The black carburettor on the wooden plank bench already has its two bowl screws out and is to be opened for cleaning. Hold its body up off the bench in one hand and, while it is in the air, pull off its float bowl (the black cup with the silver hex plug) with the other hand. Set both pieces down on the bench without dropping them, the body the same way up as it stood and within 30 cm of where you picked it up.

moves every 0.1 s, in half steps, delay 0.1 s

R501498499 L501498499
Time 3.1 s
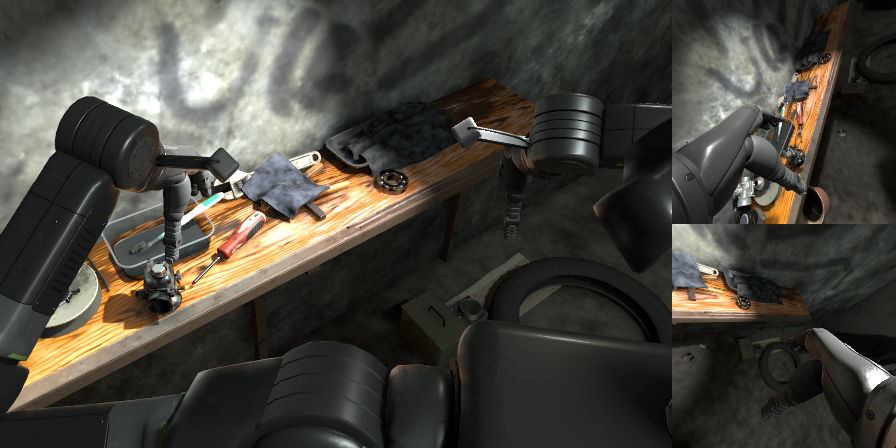C544 R559648415500600500516500599096t515488623i521606624m504606625r487607622l472604602e629587363 L453641396500600500484500401096t515512623i521394624m504394625r487393622l472396602e418625308

hold
Li501500500r500511501l500502501
Li502500500m501500500r500542494l502524507
Li502500500m502500500r502563467l506554496
Lr503549448l507560468
Ll505537455
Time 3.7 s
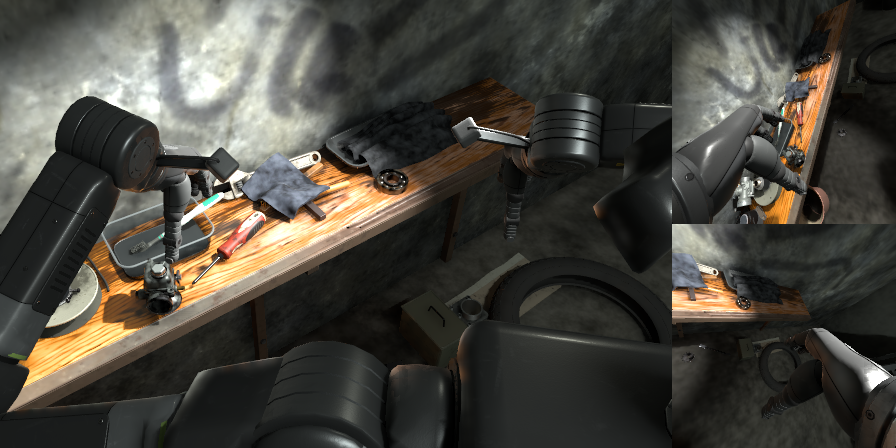C544 R559648415500600500516500599096t515488623i521606624m504606625r487607622l472604602e629587363 L453641396500600500484500401096t515512623i523395624m505394625r488439612l474425609e418625308

Ll501510466
hold
Lr500500498l500498495
R501502499 L501500499r500499496l501499497
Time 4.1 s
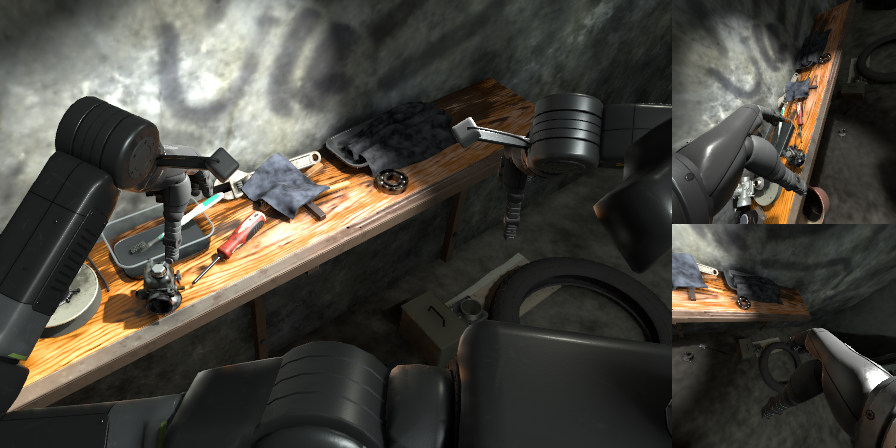C544 R559648415500600500516500599096t515488623i521606624m504606625r487607622l472604602e629587363 L453641396500600500484500401096t515512623i523394624m506394625r490460570l478462563e418625308

R501514499e500516506 L501512499e506526505
R501530499e503534511 L501528499r500500498l500500499e509550511
R501544499499500501500e505552518 L503542500499500501500r500500499e510574515
R503552500e506560522 L503550500e513580515
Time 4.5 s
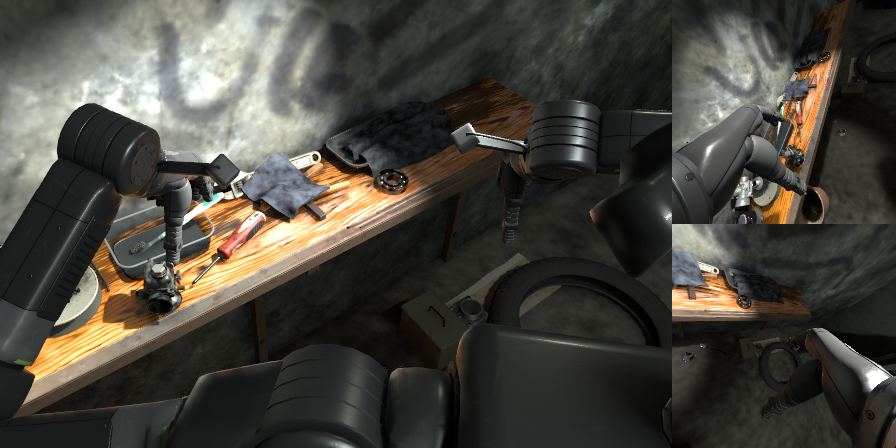C544 R559651415500600500516500599096t515488623i521606624m504606625r487607622l472604602e629591364 L453644396500600500484500401096t515512623i523394624m506394625r490460567l479461560e419629309

R503560500e505566524 L503560500e515586514
R501564499499500499500e504568525 L501562499499500499500e515586511
R501556499e504564525 L501554499e513578512
R501548499e505560524 L501546499e510570512
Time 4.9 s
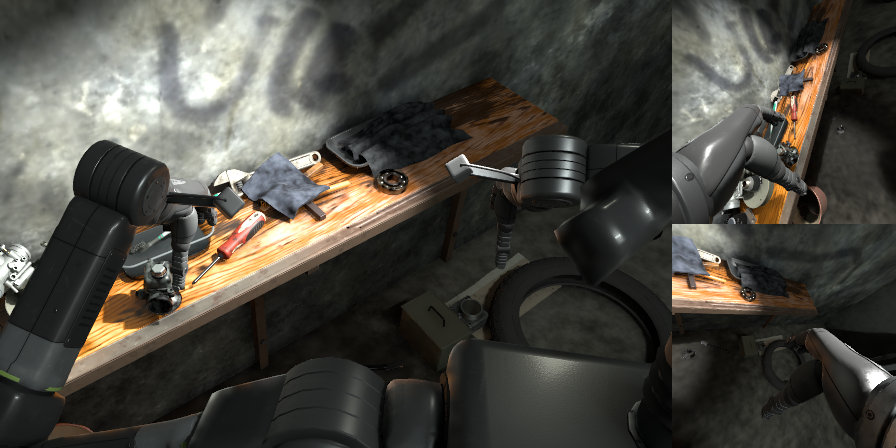C544 R559664415500600499516501599096t515488623i521606624m504606625r487607622l472604602e631603368 L453656397500600499484499401096t515512623i523394624m506394625r490460566l479461560e422646312

R501542499e506556522 L501540499e506564514
R501546499e507560525 L503546497e509570514
R501548499499500501500e507562525 L501546499e509570517
R501546499e507562525 L501546499e509570517
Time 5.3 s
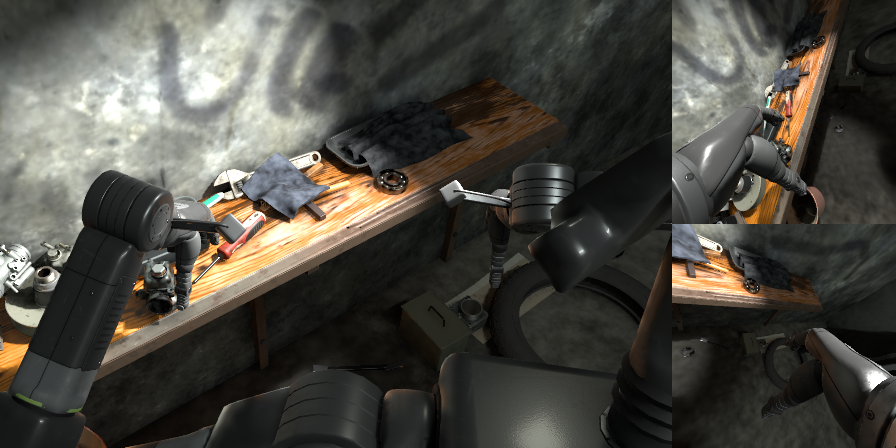C544 R559673415500600499516501599096t515488623i521606624m504606625r487607622l472604602e632615373 L453665397500600499484499401096t515512623i523394624m506394625r490460566l479461560e423659314

R501542499e505560527 L501542499e506566517
R501542496e504562528 L501544496e506568520
R503544497e502564530 L500544497e508572521
R500542497e502564530 L501542499e506572522
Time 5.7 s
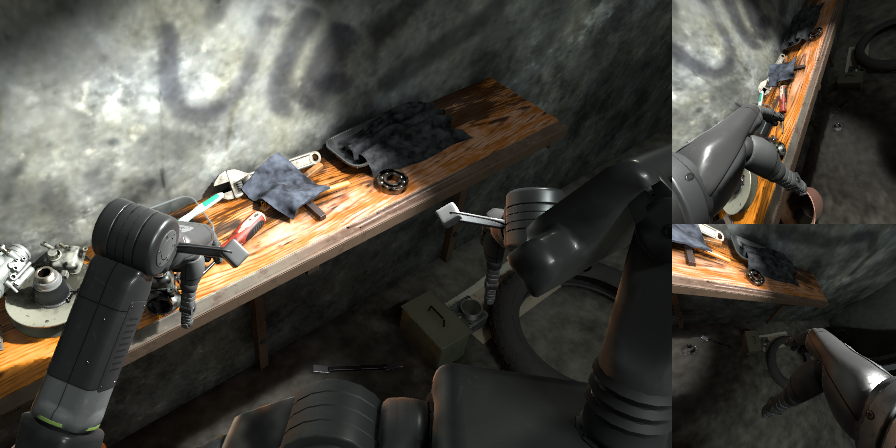C544 R559683415499600498516502599096t515488623i521606624m504606625r487607622l472604602e634627378 L453675397500600499484499401096t515512623i523394624m506394625r490460566l479461560e425673317

R500540497501500499500e500564530 L503540497e505570524
R500532497503500500500e500558530 L501532496501500501500e504566525
R501520496503500500500e501550525 L500522494e501556528
R501504496503500500500e499528516 L501506496503500500500e501536523
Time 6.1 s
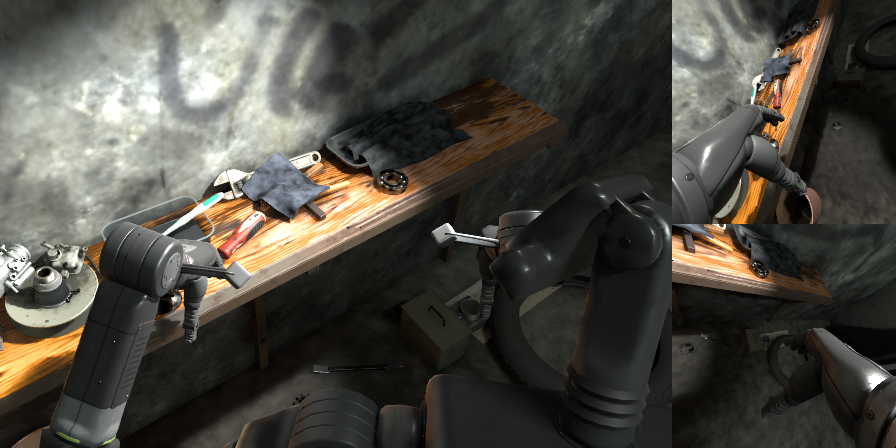C544 R559691415500600499516501599096t515488623i521606624m504606625r487607622l472604602e634639383 L453683397500600499484499401096t515512623i523394624m506394625r490460566l479461560e426687321

R501494496
R500492497 L500494497
R500500497
hold
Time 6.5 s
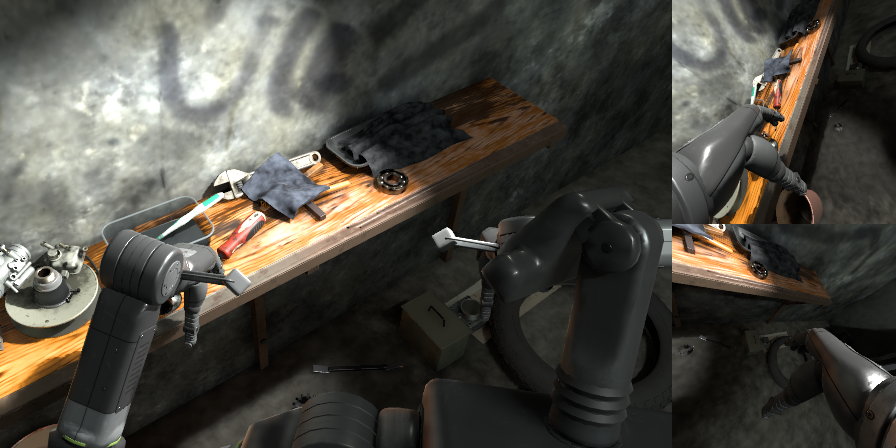C544 R559690415500600501516499599096t515488623i521606624m504606625r487607622l472604602e635641385 L453683396500600501484501401096t515512623i523394624m506394625r490460566l479461560e426692324

hold
L496498496503494494500t500497501i500506501m500503500e502504486
L487496491507486487500t500492501i500511501m500508500e506510470
L480496487512478481500t500488501i500507501m500512500e516526465
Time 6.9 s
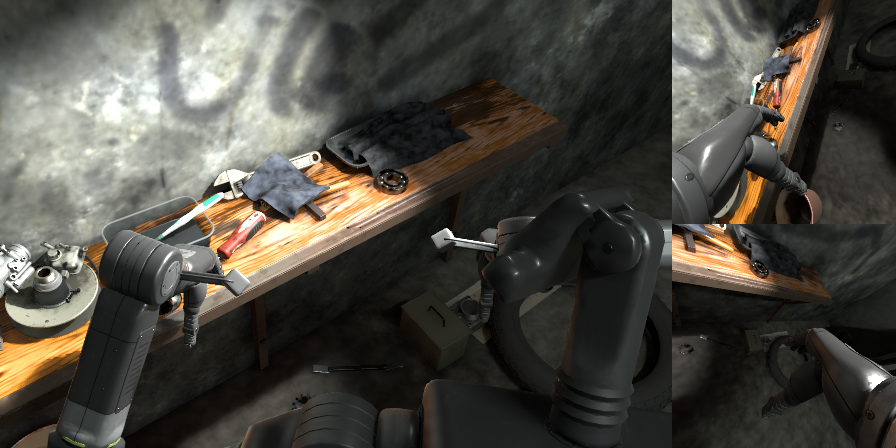C544 R559691415500600500516500599096t515488623i521606624m504606625r487607622l472604602e634642385 L453684396501600501485501401096t515512623i523396625m506395625r490460566l479461560e427692324

L475498485512474478500t500494500i501505500m500505500
L475496485513472477500t500496500i501504500m500505500
L474496484513472477500t500495501i500503500
L474496484515472475500t500481501i499508501m500510500r500500497l500500498
